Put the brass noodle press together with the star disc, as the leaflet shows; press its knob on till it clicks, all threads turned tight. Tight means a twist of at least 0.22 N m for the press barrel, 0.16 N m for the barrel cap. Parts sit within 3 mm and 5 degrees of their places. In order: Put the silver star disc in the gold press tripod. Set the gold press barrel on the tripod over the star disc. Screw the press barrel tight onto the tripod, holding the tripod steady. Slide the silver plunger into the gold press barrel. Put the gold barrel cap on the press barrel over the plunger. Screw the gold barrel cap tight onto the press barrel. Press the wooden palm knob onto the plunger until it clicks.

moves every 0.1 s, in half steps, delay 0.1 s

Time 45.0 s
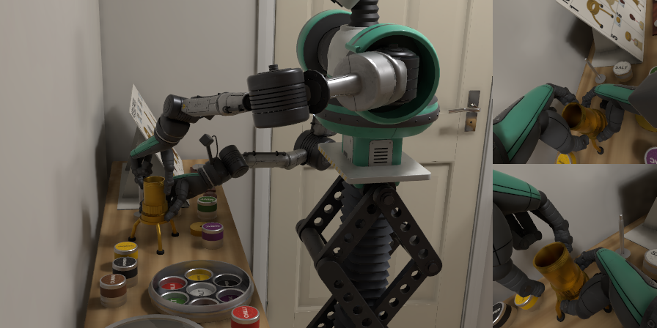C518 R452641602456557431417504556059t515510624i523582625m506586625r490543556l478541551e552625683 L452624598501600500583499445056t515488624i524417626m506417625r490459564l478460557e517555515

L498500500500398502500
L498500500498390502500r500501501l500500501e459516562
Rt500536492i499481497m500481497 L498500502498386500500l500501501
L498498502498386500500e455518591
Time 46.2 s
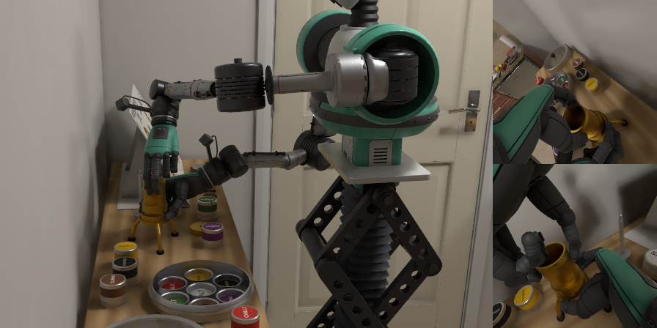C518 R452641602456557431417505556059t515510624i524582625m506587625r490543556l478541551e552625683 L452624599500600500495500600046t514484624i524423626m506424625r490460566l478461559e500559559

Li500499500m500502500
Lt501491499i499505499m500503499r500500499l501500499
L500500502500524500500t502482497i499509498m500507497r500500497l501500497
L498500502500566500500t502476496i499512498m500510497
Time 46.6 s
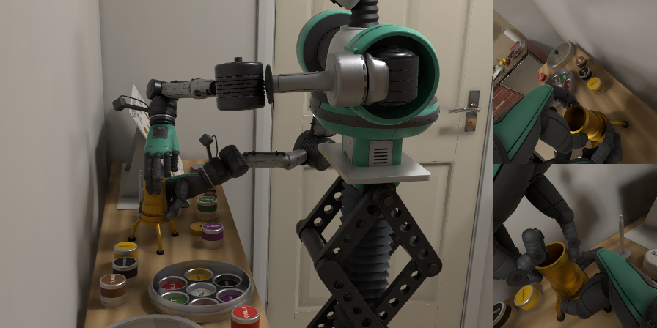C518 R452641602456557431417504556059t515510624i524582625m506587625r490543556l478541551e552625683 L452624599500600501494499600044t515484624i523424625m506426625r490460566l479461559e500558560

L498498500500600500500i499512498m500510497r500500497l501500497e506464432
L500498500500612500500t502478496i499514498m500512497r500500497
L500500500500614500500l501499498e517460417
L500500502500612500500t503478495r500500497l500500498
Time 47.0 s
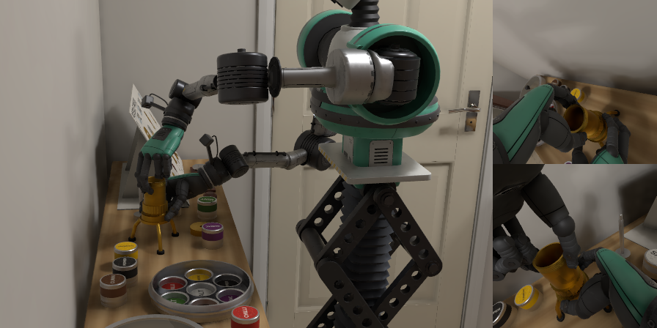C518 R452641602456557431417504556059t515510624i524582625m506587625r490543556l478541551e552625683 L451624599500600500558499582042t514482624i524424625m506426625r490460562l479461555e501553549

L500500502502612500500e531470412
L502502502502612500500r500499497l500500498
L502502502500614500500e541482418
L504502502500612500500
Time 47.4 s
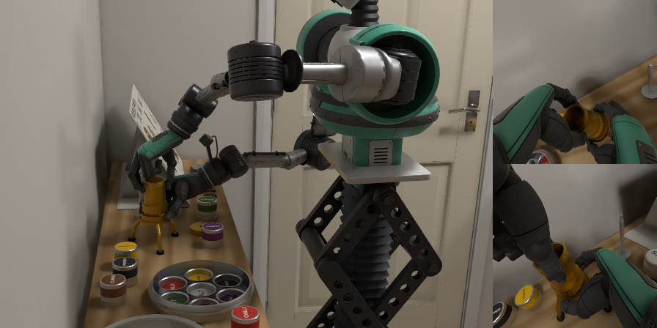C518 R452641602456557431417504556059t515510624i524582625m506586625r490543556l478541551e552625683 L451624599500600500599500516042t514482624i524424626m506426625r490460558l479461553e507547531

L504502502502604498500r500499498l500499499
Re500502500 L504504502502590498500e522480471
L504504502502578498500
L504502502500570498500r500498499l500499499
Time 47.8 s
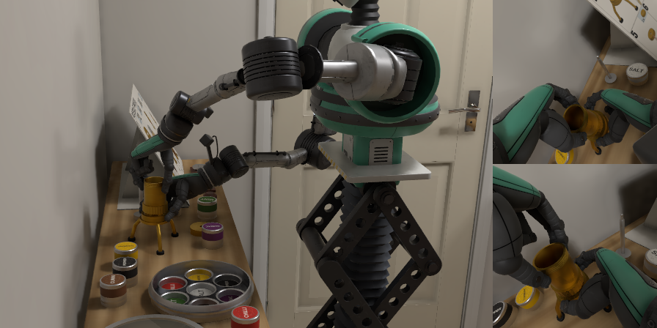C518 R452641601456557431417504556059t515510624i524581625m507586625r490543556l478541551e552624683 L451624598500600500586500449042t514482624i524425626m506426625r490459557l478460552e514544520

L502502502500566498500
L502502504500564498500e500548492
L502502504502566498500e500578492
L502502504500576498500e496602504
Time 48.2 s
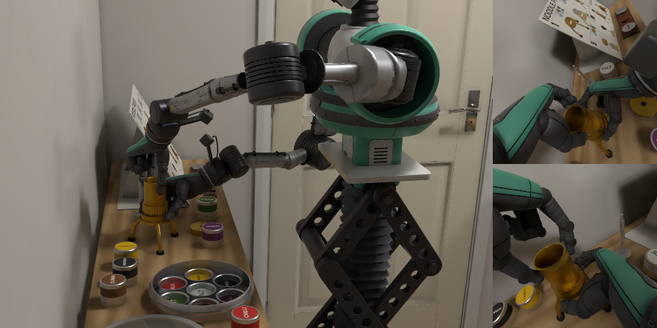C518 R452641601456557430417504556059t515510624i524581625m507586625r490543556l478541551e552625682 L451624598499600500554500416042t514483624i524425626m506426625r490457556l478459551e515546519

L502500502500590498500e486596529
L502502502500600498500
L502502502500608498500i499512498m500510497
L502500502500584498500t501490499i500506499m500505499
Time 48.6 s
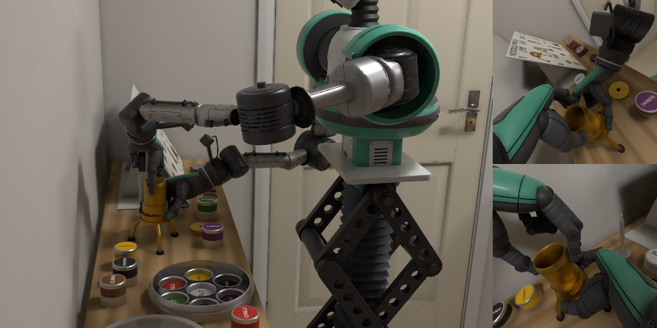C518 R452641602456557431417504556059t515510624i524581625m507586625r490543556l478541551e552625683 L451624599500600500493500400042t514483624i524425626m506426625r490457556l478459551e512564523

Rt501537492m499481497 L502500500500544498500t500501500i500501500m500501500
L504498496t500501500i500499500m500499500
Lt501501500i500498500m500499500
L502498496498472502500t501502500i500498500m500498500e512490471
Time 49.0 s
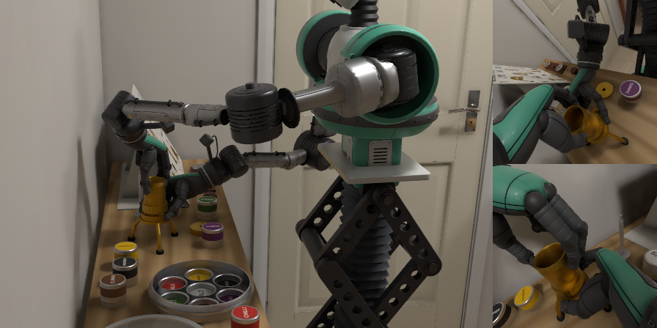C518 R452641602456557431417504556059t515510624i524582625m506586625r490543556l478541551e552625683 L451624599501600500464501407046t514485624i524423626m506424626r490457556l478459551e507566533

L500498498498428502500t501503500i500497500m500498500
L500498496500402500500t500504500i500495500m500495500r500502503l501502502
L502500496500398500500t500502500m500495499r500502506l501502505e538470432
L502500498500404502500i500498500r500502506l500501504
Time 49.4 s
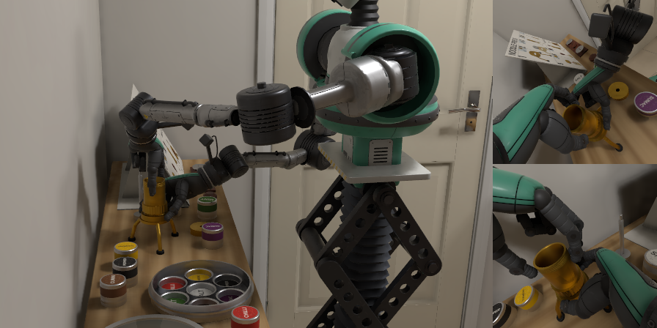C518 R452641602456557431417504556059t515510624i524582625m506587625r490543556l478541551e552625683 L451624598501600499512499401054t514488624i524419626m506419626r490459558l479460552e512564523

L502498502500412502500t501500500m500499500r500500502l500500503
L502498504502420502500m500501500r500500502
L502500502502422500500r500500502l500500502
L502500500500420500500
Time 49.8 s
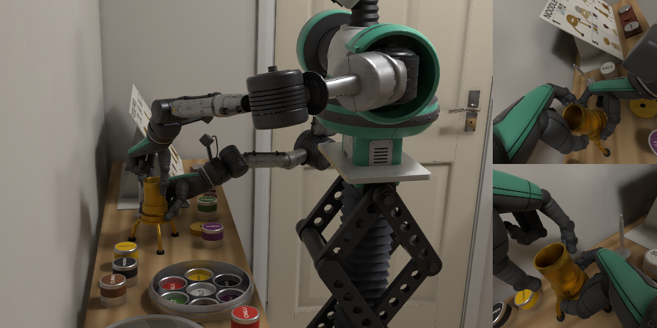C518 R452641602456557431417504556059t515510624i524582625m506586625r490543556l478541551e552625683 L451624599501600500571499430056t515488624i524418626m506418625r490460563l478461556e517555516

L500500500500416500500r500500502l500500502
L498498502500408502500r500500502
L498500502500396502500l501500502
L498500502498388500500r500500501e459516562
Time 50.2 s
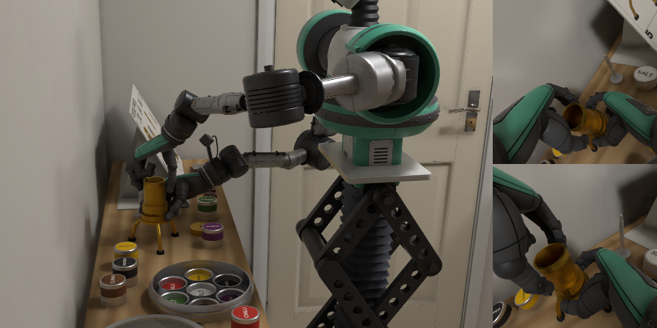C518 R452641602456557431417504556059t515510624i524582625m506586625r490543556l478541551e552625683 L451624599501600500597499477056t515488624i524418626m506418625r490460565l478461558e515556518

L500500502498386500500
L498498502498386500500
L500500502498386500500e463526594
L500500502498386500500
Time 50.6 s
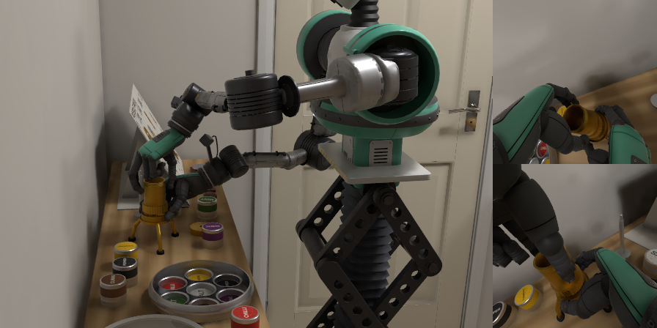C518 R452641602456557431417504556059t515510624i524582625m506586625r490543556l478541551e552625683 L451624599500600501585499553056t515488624i524418626m506418625r491460566l479461559e507560532

L500498502498388500500t500499500e476516598
L502500502500388498500t500495500i500504499m500505500e479490595
L502500502500388498500e483470595
L502498502500414498500t500495500i500505500m500505500e490474571
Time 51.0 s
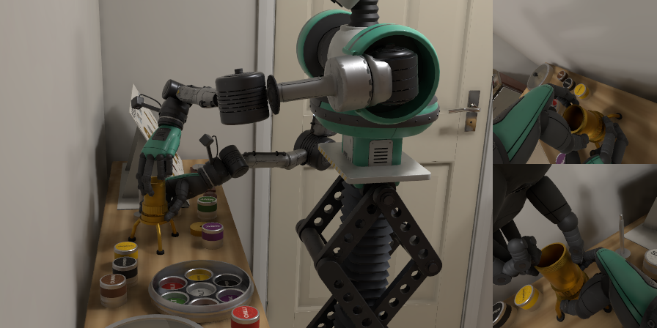C518 R452641602456557431417504556059t515510624i524582625m506586625r490543556l478541551e552625683 L451624599500600501522499598051t515486624i524420625m506421625r491460566l479461559e502563551

L502498502500456500500t500496500i500505500m500505500
Lt500496500i500500501m501500500
L500498500500500500500t501495500i499502500m500502500
Lt501486498i499507499m500506498r500500498l500500498
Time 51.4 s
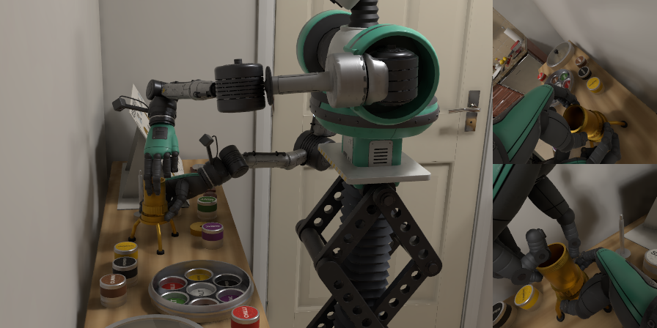C518 R452641602456557431417504556059t515510624i524582625m506586625r490543556l478541551e552625683 L451624599500600501493499600046t515483625i524422626m506422625r491460566l479461559e500559560

Lt502478495i499512498m499511497r500500497
L500500500500526500500t503469491i499516497m500516495l501500497
L500498498500566500500t504468490i498517496m500517495r499500497
L500498496500594500500t504466489i498520495m500519494r499500497l501500498e504466434
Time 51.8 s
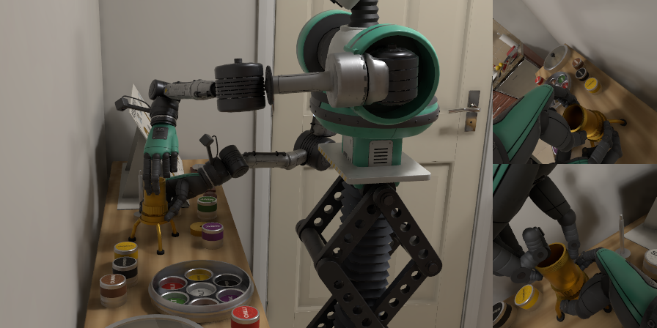C518 R452641602456557431417504556059t515510624i524582625m506586625r490543556l478541551e552625683 L451624600500600501505499600042t515480624i524423625m506423625r491460563l479461557e500559559

L500498496500602500500r500500497l500500498
L500498498500604500500t504465489i498519496r500500497l500500498
L500500498500604500500e521466419
L500500498500604500500r500499497l500499498
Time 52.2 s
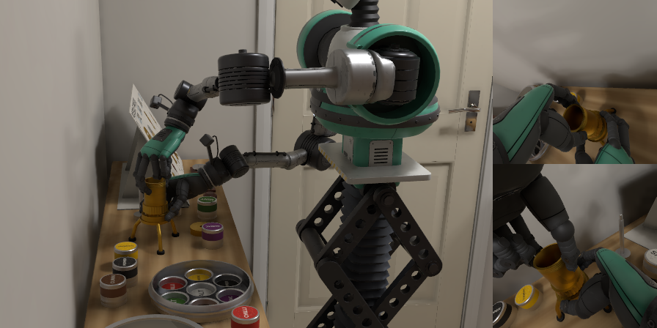C518 R452641602456557431417504556059t515510624i524582625m506586625r490543556l478541551e552625683 L451624599500600501569499572042t515481624i524424625m506425625r490460559l479461554e502553545

L502500498500602500500
L502500500500602500500e537482420
L502500500500604500500r500499499l500499499
L502502500500604500500e537486440
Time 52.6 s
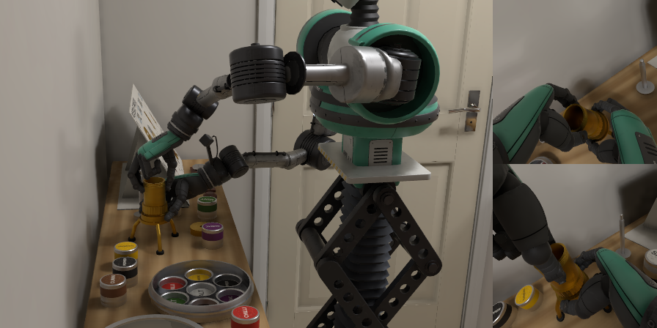C518 R452641602456557431417504556059t515510624i524582625m506586625r490543556l478541551e552625683 L451624599500600500600500508042t517481625i523424625m506425625r490459557l479460552e508548529

L504502500502604498500
Re498500502 L506502500502596498500t497465488m500516495r499499499l500499499e519472477
L506502502502582498500
L504502504502568500500t491467488i500522495r500499499
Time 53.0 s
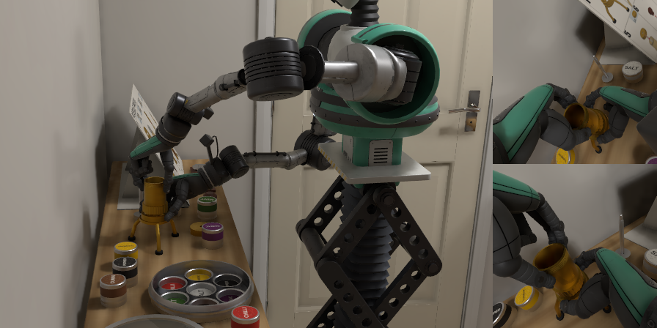C518 R452641602455557431418504556059t515510624i524581625m506586625r490543556l478541551e552625682 L451624598500600500582500443041t522480624i523422625m504426625r490458556l478458551e514544519

L502502504502556500500
L504502504502542498500t491467488r500499500
L506500504500524498500
Rt499537491 Lt489467488i498521495
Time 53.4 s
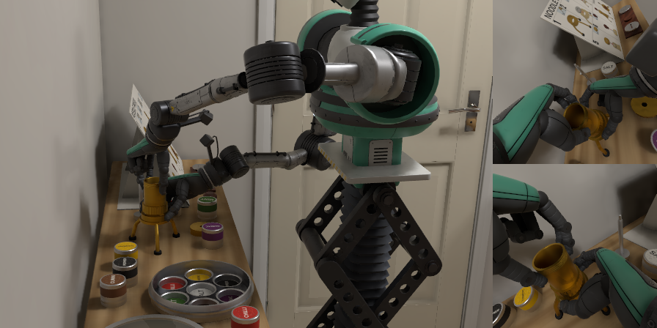C518 R452641602455557431418504557058t516510624i524581625m505585625r490543556l478541551e552625683 L450624598499600500558501419040t523479624i524423625m504426625r490457556l478458551e515546518

L506500504500506498500
Lt488467488
hold
Lt488467488m503516495
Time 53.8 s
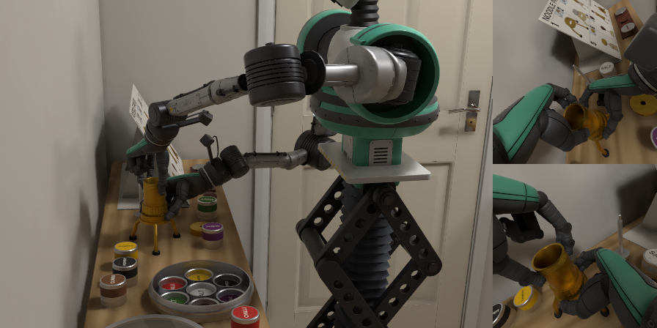C518 R452641602455557431418504557058t516510624i524581625m505585625r490543556l478541551e552625682 L450624598499600500557501418041t521480624i524423625m504426625r490457556l478458551e515546518

Rt498521497i499490499m501490499 L506500504500496498500t494481496i499512499m501509498
R502498500t500502500i500499500m500499500 L506500504500482498500t500498500i500501500m500501500
Rt500499500i500501500m500501500 L508500504500476496500t502500500i500499500m499500500e499474510
Rt500499500i500501500m500502500 Lt502500500i500498500m500499500e496482508
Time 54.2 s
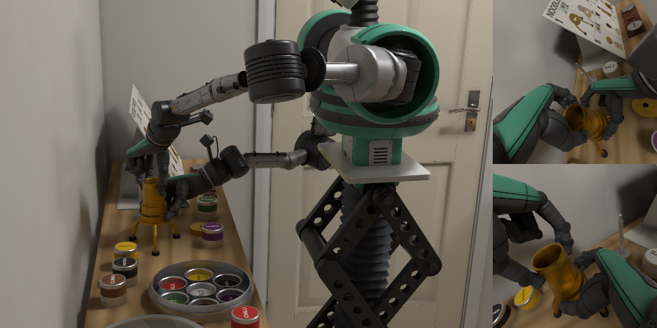C518 R452641602455557431418504557061t516508624i524582625m505586625r490543556l478541551e552625682 L450624598499600500564501423044t519482624i524422626m503425625r490457556l478458551e515545518

Rt500499500i500502500m500502500 L504500504500494498500t502501500i500498500m500499500
Rt500498500i500502500m500503500 Lt501502500i500497500m501499500
Rt499493500i500507500m500507500r500499502l500499502 Lt499509500i500492500m502493500r500501502l500501501
Rt499490500i500512500m500512500r500498506l501498505 L502500500t497509500i500494500m502490499r500502506l501502505
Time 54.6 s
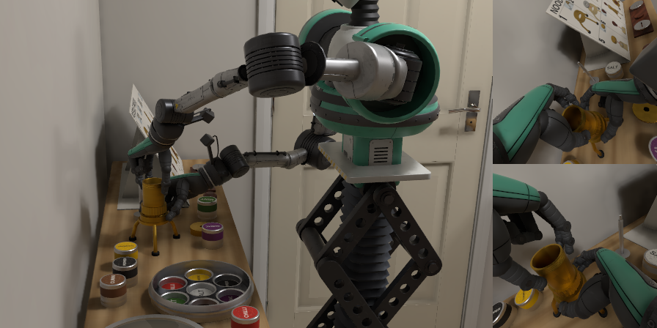C518 R452641602456557431417504556066t516506624i524585625m505589625r490543556l478541551e552624683 L451624598500600501567500426049t521484624i524419626m503421626r490457556l478458551e515542519

Rt499493500i500509500m501508500r500499504l500499504 Lt496506500i500497500m503492500r500501504l500501503
Rm501502500r500497504 Lt496502500i500501500m502499500r500503504l501502505
R502496504t500507500i500493500m501493500r500499506l501499505 L500494500t497504500i500497500m501498500r500502504l501501504
R507490512t500512500i500488500m500488500 L500482500t499510500i500491500m500492500l501501504
